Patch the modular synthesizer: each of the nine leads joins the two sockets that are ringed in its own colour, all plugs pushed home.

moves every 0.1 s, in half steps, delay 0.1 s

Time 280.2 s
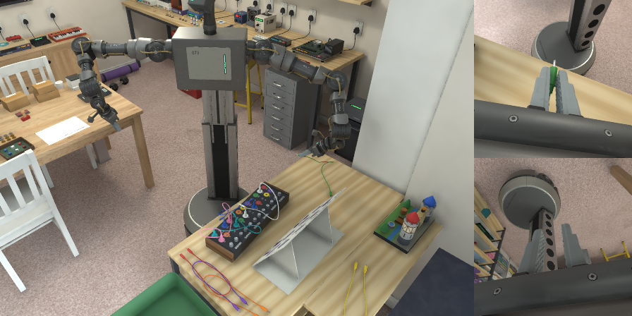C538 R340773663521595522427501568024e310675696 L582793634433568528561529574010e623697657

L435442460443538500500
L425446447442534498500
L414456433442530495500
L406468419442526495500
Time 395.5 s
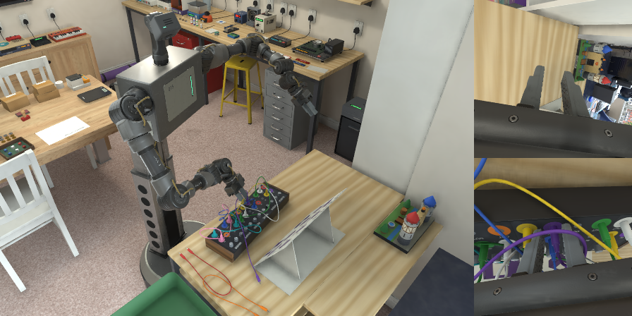C538 R512812562552583478538501593025e438755512 L601749655563571467542434439024e525685731

hold
hold
R493490504
R484476507
R476460510
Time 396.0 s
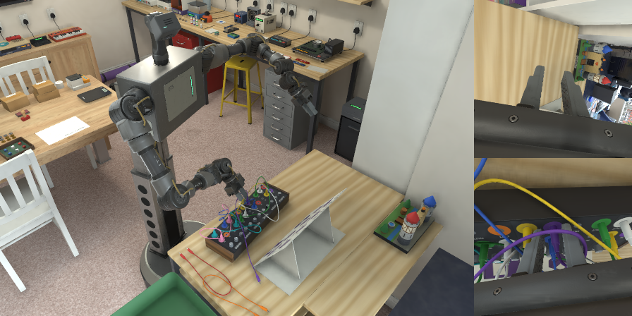C538 R511811562552583478538501593025e438754511 L601749655563571467543434439024e525685731

R469448514
R465440518
R464436521
R467432515
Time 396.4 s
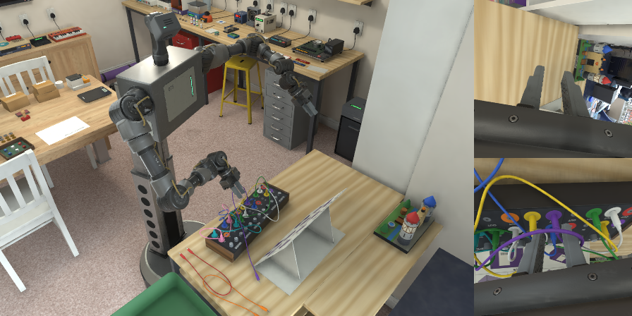C538 R504798566552583478538501593025e438753509 L601749655563571467543434439024e525685731

R474428511
R486430506e516492502
R496436501e518492504
R499452499e514496506
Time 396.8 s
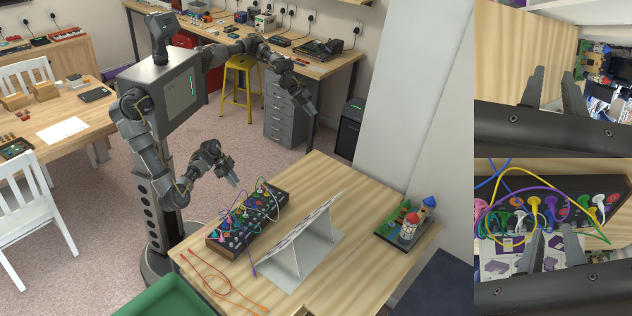C538 R500785567552583479537500593025e441752509 L601749655563571467542433439024e525685731

R500468500e507500507
R500484500e504500504
Re503498503
hold
